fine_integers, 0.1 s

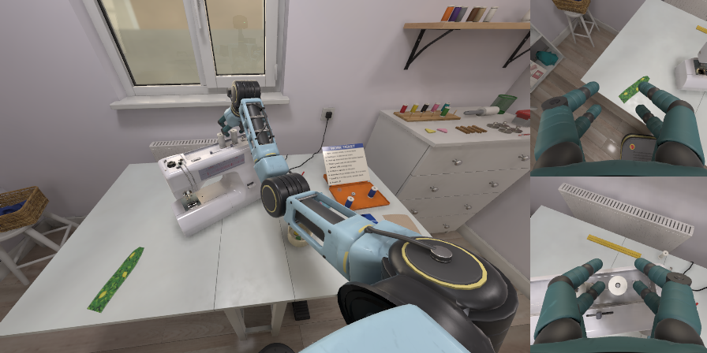R 738 -314 1066, 66 -5 -75, -7 -100 0, 41, tips 18 -29 131, 19 29 131, -19 29 131, -19 -28 131. L 473 291 1079, 64 5 -77, 9 -100 0, 51, tips 19 34 131, 19 -33 131, -19 -33 131, -19 33 131. Base. Head -34 40. Camera 124 -47 1373, 63 -43 -65, -57 -82 0
73784,-31395,106594,29081,-1045,11069,4137,1821,-2867,13140,1857,2891,13126,-1857,2910,13132,-1857,-2798,13072,47333,29067,107946,-29249,-1267,-10636,5079,1896,3363,13090,1857,-3336,13090,-1857,-3330,13087,-1857,3339,13110,0,0,0,-6009,7007

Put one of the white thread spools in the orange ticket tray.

73905,-31301,106445,29046,-1042,11130,4160,1822,-2809,13119,1857,2888,13154,-1857,2946,13137,-1857,-2929,13124,47371,29095,107920,-29257,-1270,-10623,5073,1895,3402,13096,1857,-3406,13135,-1857,-3371,13115,-1857,3347,13126,0,1,2,-6006,7007
